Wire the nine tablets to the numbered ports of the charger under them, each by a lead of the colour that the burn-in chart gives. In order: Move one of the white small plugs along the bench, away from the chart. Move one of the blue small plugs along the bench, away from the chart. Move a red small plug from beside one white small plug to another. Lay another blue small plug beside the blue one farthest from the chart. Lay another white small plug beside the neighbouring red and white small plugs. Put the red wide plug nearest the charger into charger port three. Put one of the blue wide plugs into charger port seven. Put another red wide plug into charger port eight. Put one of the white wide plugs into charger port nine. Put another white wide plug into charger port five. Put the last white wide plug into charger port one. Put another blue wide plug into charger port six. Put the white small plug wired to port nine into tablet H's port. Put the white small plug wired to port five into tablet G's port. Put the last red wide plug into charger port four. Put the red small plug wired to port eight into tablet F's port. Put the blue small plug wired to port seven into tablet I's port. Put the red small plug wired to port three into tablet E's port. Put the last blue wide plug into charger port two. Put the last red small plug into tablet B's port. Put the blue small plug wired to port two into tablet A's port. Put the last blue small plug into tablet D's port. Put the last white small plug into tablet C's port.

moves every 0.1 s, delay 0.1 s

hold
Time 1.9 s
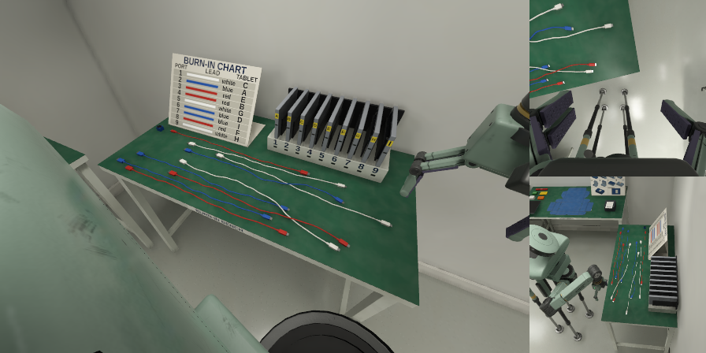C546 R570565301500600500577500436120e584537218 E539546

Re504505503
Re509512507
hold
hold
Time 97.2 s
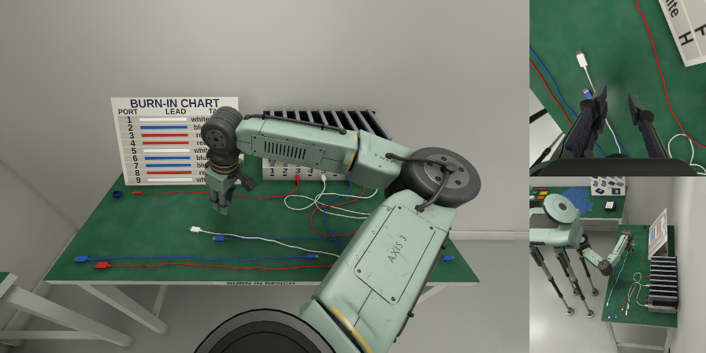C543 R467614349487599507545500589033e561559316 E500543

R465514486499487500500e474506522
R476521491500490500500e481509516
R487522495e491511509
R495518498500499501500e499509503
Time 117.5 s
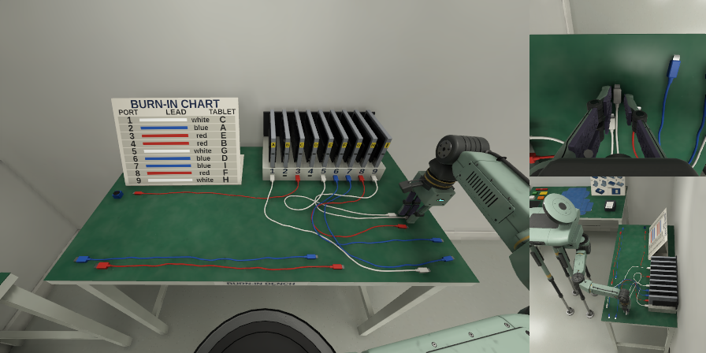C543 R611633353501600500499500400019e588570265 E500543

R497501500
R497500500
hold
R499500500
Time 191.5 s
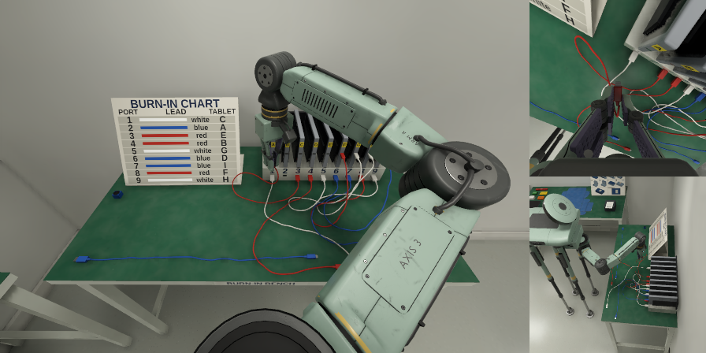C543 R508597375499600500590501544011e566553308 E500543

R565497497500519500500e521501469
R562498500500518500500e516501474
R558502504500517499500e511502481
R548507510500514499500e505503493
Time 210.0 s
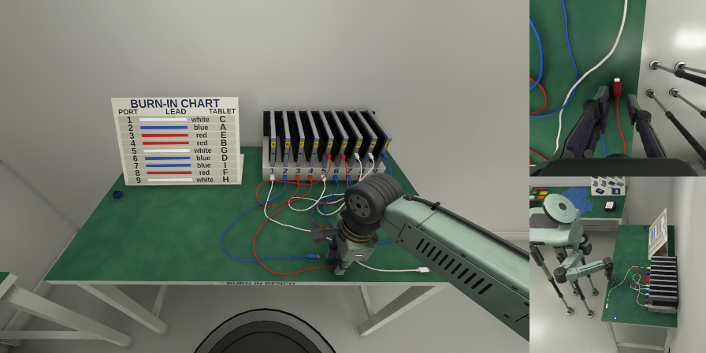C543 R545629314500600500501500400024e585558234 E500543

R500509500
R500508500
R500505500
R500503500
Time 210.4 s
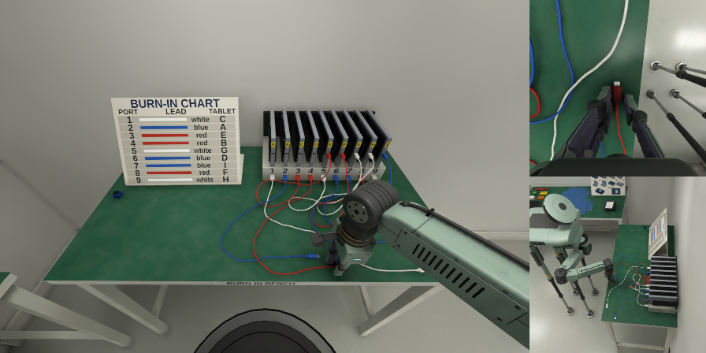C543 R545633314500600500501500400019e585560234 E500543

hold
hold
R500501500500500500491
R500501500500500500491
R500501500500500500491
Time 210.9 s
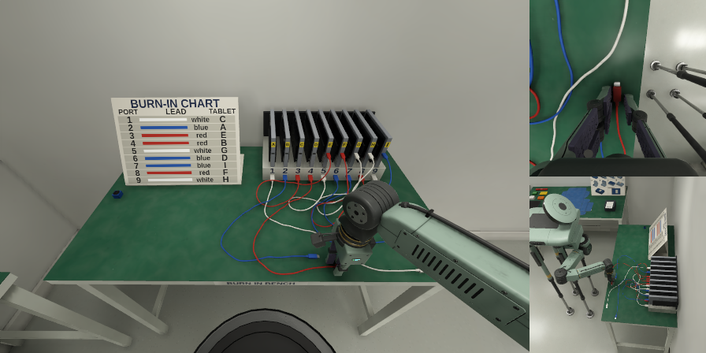C543 R545633314500600500501500400019e585561234 E500543

R500501500500500500484
hold
hold
hold
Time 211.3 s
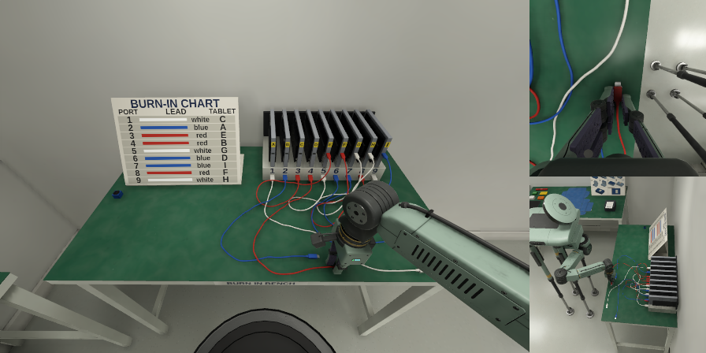C543 R545633314500600500501500400011e585561234 E500543

hold
hold
hold
R499493500
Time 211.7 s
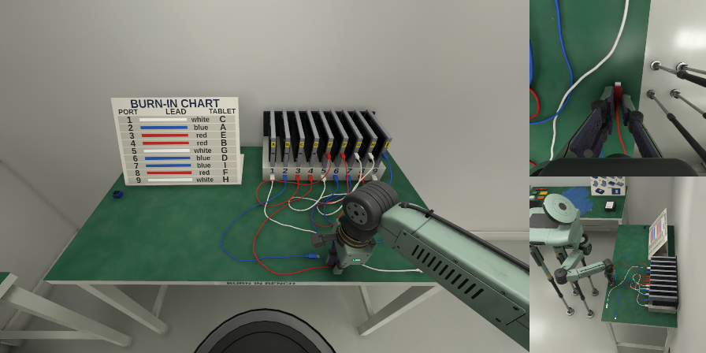C543 R545633314500600500501500400011e585561234 E500543

R498479500
R496463501e495480500
R494451502500499500500e494475500
R491447508500493500500e495477510
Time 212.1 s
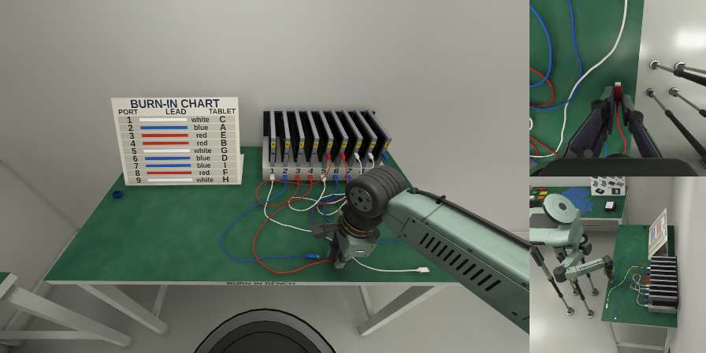C543 R544621314500600500501500400011e584557234 E500543

R487450520499485501500e499481527
R483460530499477501500e501486542
R482475537499472500500
R483487539500471500500
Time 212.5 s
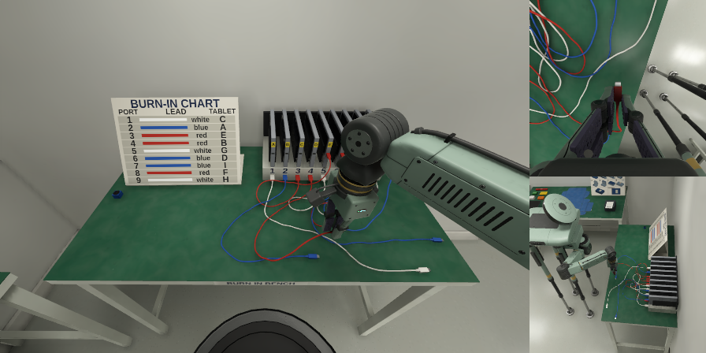C543 R538602324500600500527500404011e583548244 E500543

R483493539501471500500
R484495538501471500500
R484495538500470500500e494503546
R484495539501470500500e491503544
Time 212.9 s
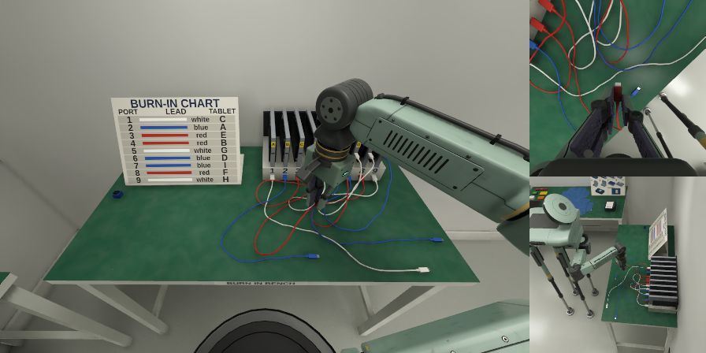C543 R530598341500600499566500425011e583549266 E500543

R483495540501470500500e489505544
R484496538501471500500e487506542
R484496539501471500500e485505540
R484499541501472500500e482505540
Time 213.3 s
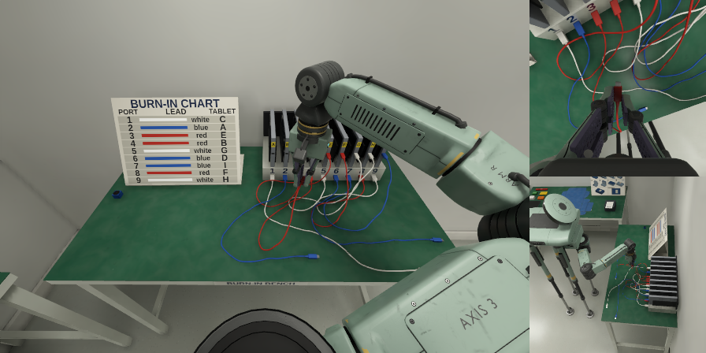C543 R524597356500600499590500457011e578551286 E500543

R485502544501474500500
R488506542501478500500
R493512536501486499500
R497514529501493500500
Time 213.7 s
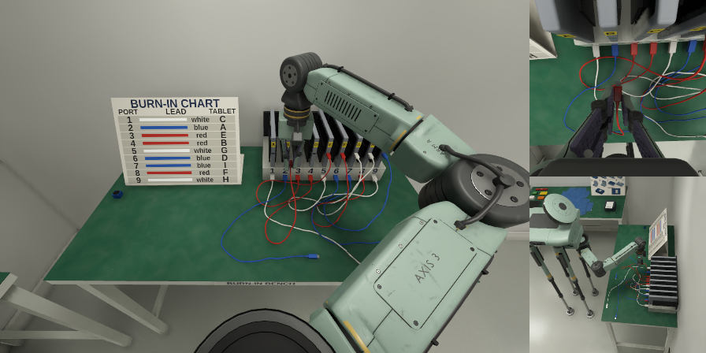C543 R517598376500600499600500497011e570554303 E500543

R500512521501498500500e492504512
R501508513
hold
R500501501501500500500
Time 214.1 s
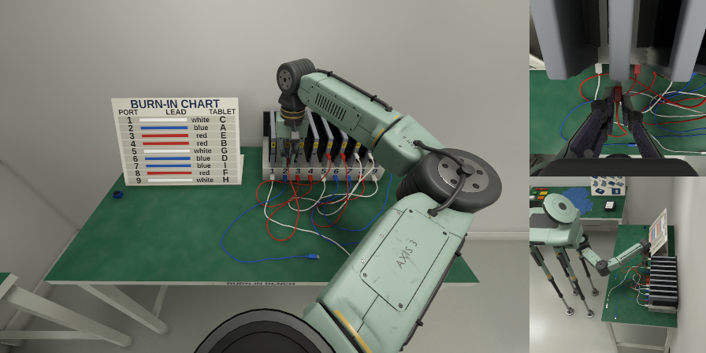C543 R517603384500600499600500501011e565557310 E500543

hold
hold
R500500505
R500500509
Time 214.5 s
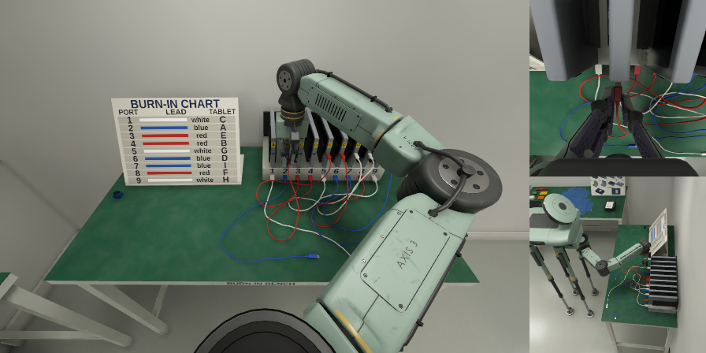C543 R517603385500600500600500501011e565557310 E500543

R500500509
R500500508
R500500507501500500500
R500500507
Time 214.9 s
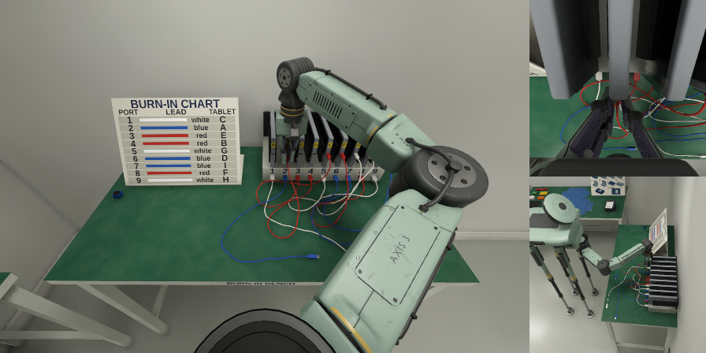C543 R517603389500600500600500501011e563558312 E500543

R500500508
R500500509
R500500509
R501500508
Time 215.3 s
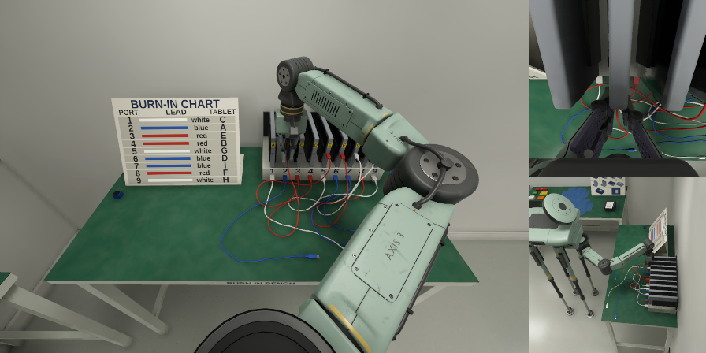C543 R517603391500600499600500501011e562558314 E500543

hold
R500500506
R500500504
R500500502
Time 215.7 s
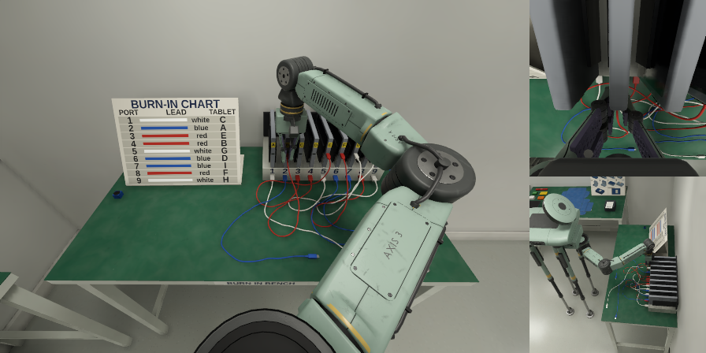C543 R517603391500600498600500501011e561558315 E500543

R500500501
hold
hold
R500500500500500500500
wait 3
R500500500500500500518
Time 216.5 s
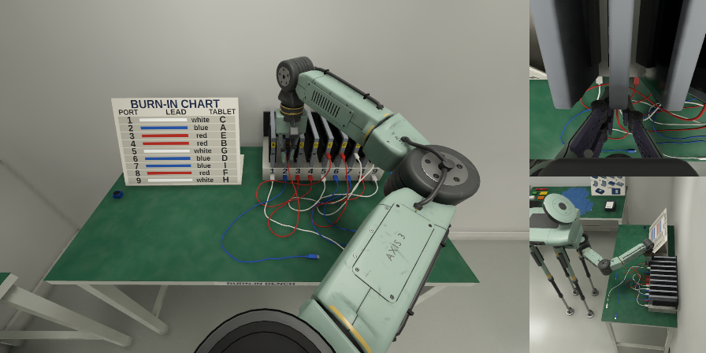C543 R517603390500600500600500501011e562558314 E500543

hold
hold
hold
hold
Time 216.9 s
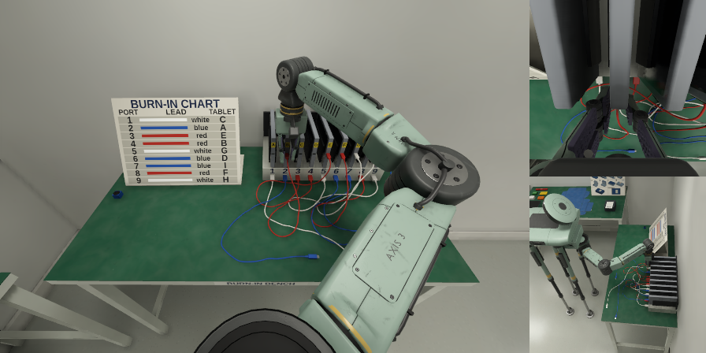C543 R517603390500600500600500501025e562558314 E500543

hold
R500495497500501500500
R501484490500503500500
R502478480500508500500
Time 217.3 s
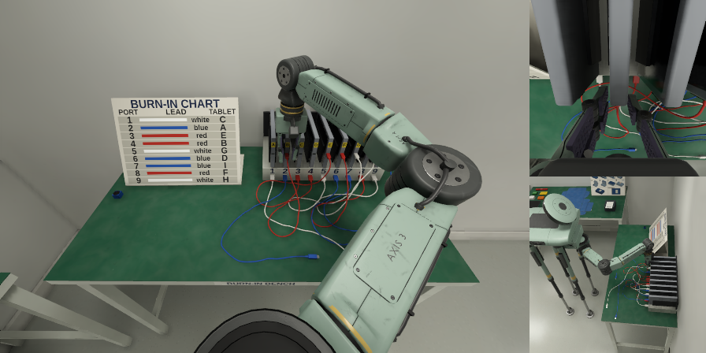C543 R517601389500600500600500500029e562558314 E500543

R503484467500517500500e516488476
R505493458500525500500e522490468
R506502456500528500500e522493466
R506507457499530501500e520495466
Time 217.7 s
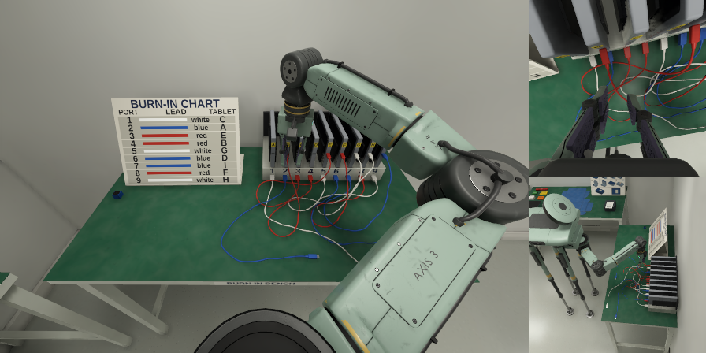C543 R519596374500600501596500471029e569553304 E500543

R506509458499530501500e518496466
R507509458499530501500e517496464
R507509458499530500500e515495463
R506510458499530500500e512495463
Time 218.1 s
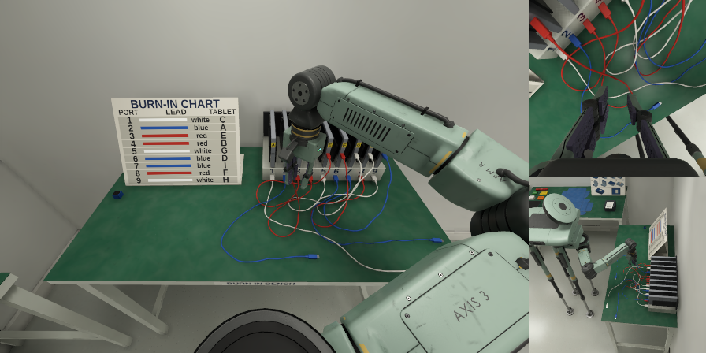C543 R522599356500600501573500432029e577551288 E500543

R506510458499530501500e510494461
R506510458499530501500
R506511459499529501500
R506516460499528501500
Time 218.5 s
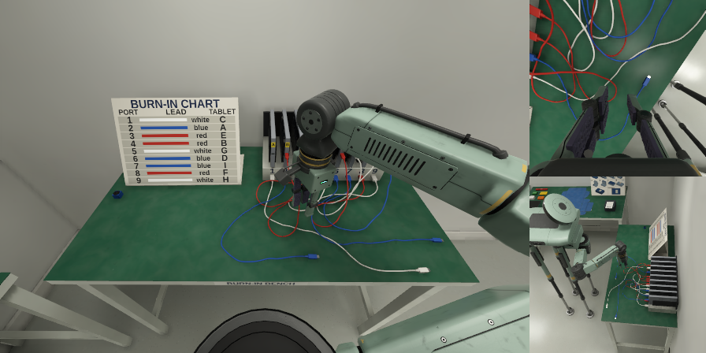C543 R524603340500600501541501409029e582548270 E500543

R506526464499526500500
R504533471499521500500e503503472
R502535482500513500500e503506483
R501532492500506500500e503510496
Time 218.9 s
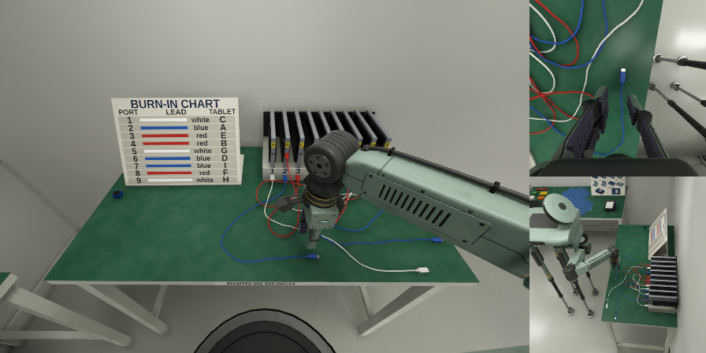C543 R526616323500600500501500400029e584549255 E500543

R500526498e503510503
R500517500e502506503
R500508500
hold
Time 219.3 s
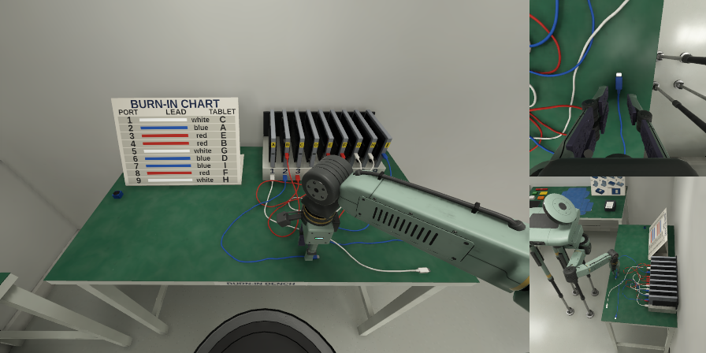C543 R527626322500600500498500400029e585553254 E500543

hold
R502502499500500500490
R504504498
R504506499
R503508499
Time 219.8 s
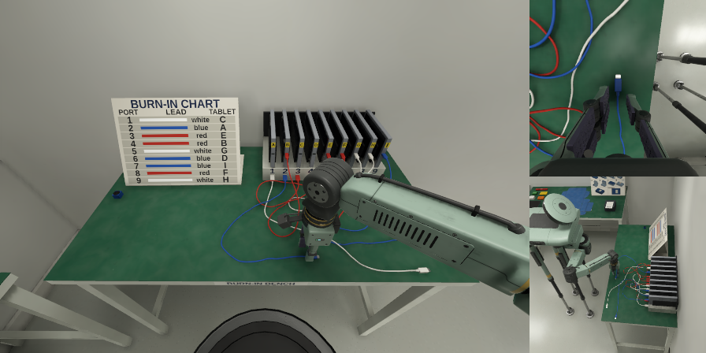C543 R527627322500600500498500400023e586554254 E500543

R502510500
R501510500
R500509500
R500507499
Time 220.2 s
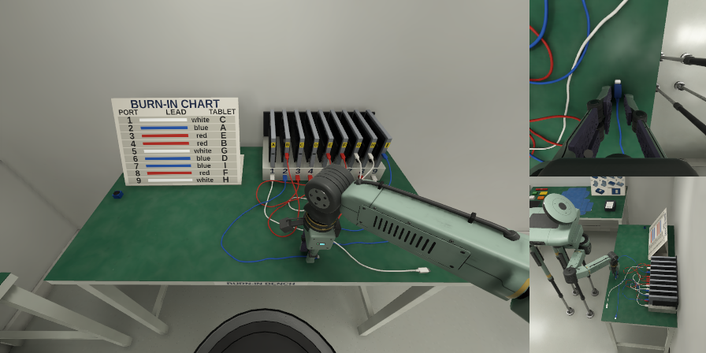C543 R528631321500600500498500400019e586556253 E500543

R500505500
R500503500
hold
hold
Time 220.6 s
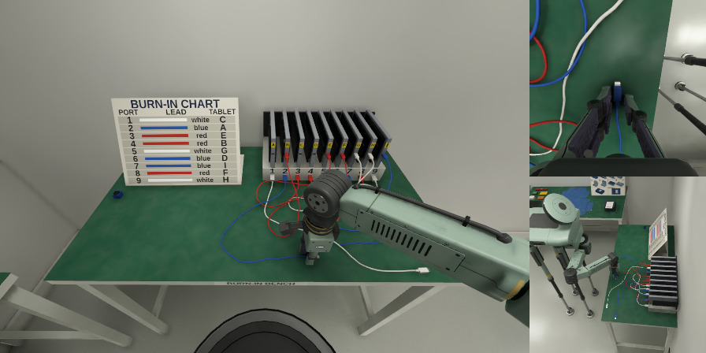C543 R528633321500600500499500400019e586557254 E500543

R500500500500501500481
hold
hold
hold
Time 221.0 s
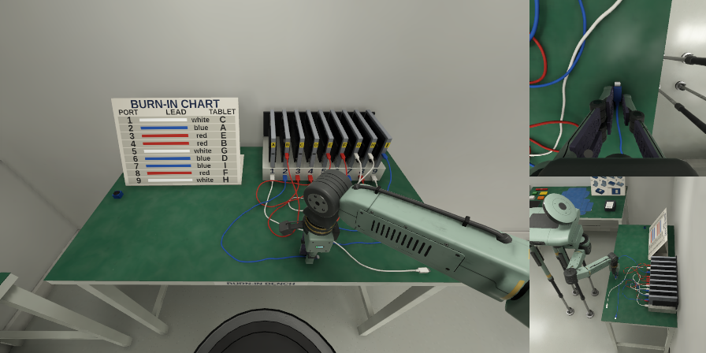C543 R528633321500600500498500400012e586557254 E500543

hold
hold
hold
hold
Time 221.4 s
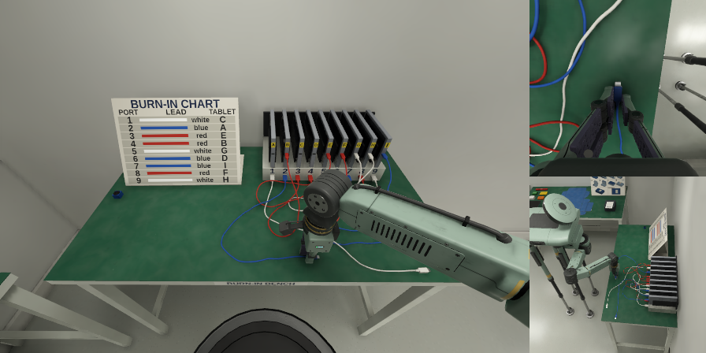C543 R528633321500600500498500400011e586557254 E500543

R500498500
R499486500
R497471500
R496457501500499500500e494480496
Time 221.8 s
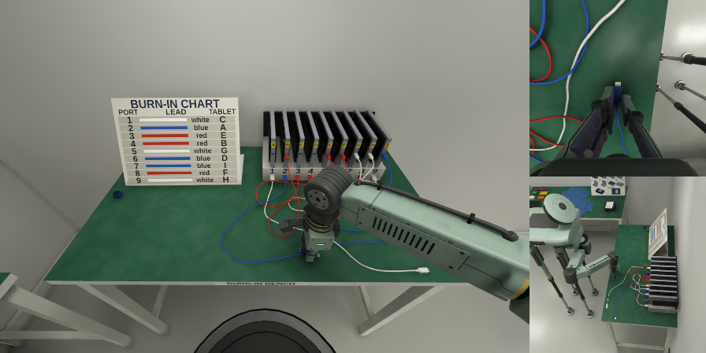C543 R528629321500600500498500400011e586556253 E500543

R494448504500496500500e493477500
R490447513499488501500e493480514
R487455523499480501500
R486469530499475500500
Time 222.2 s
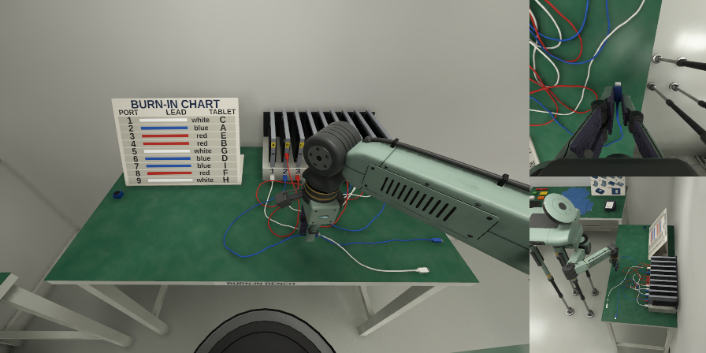C543 R524607325500600500510500401011e583547255 E500543

R486482533500471500500
R486491534500470500500
R486495534500471500500
R487495533501471500500e491505536
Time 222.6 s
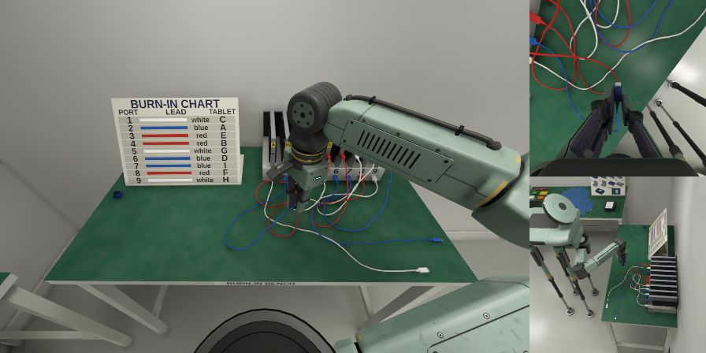C543 R518599340500600499551499414011e581548273 E500543

R487495534501470500500
R487495533501471500500
R487496533501471500500
R487496535501470500500e484505533
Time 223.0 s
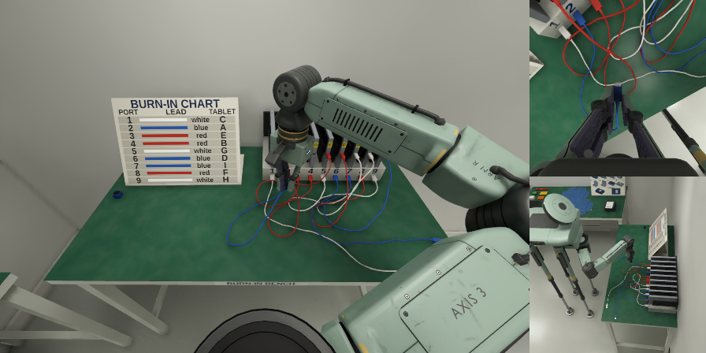C543 R513597354499600499584500445011e576551289 E500543

R488497535501471500500
R488500537501473500500
R489504539501475500500
R492509538501481499500
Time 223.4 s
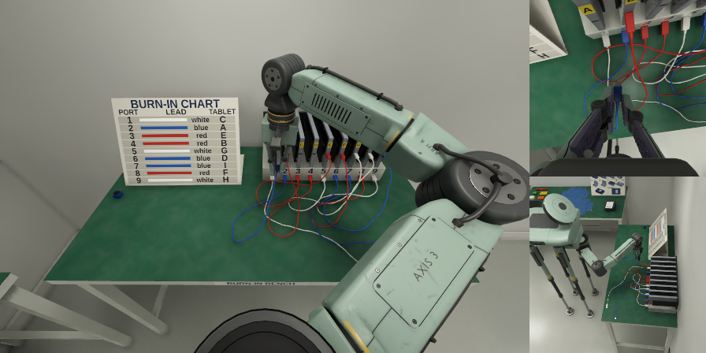C543 R507597370499600499599501485011e569554304 E500543

R496513532501489499500e485507520
R498513525501495500500e489503513
R500510517e494505508
R501506509e498503503
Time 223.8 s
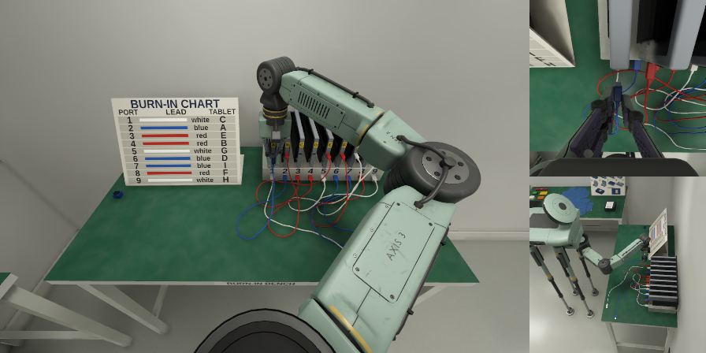C543 R505602383500600499600500500011e561557314 E500543

Re500501500
hold
hold
hold
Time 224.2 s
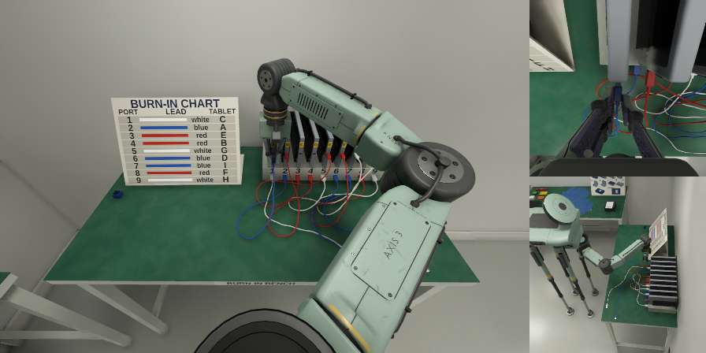C543 R506603385500600500600500500011e561558315 E500543

R500500504
R499500508500499500500
R499500509
R500500508
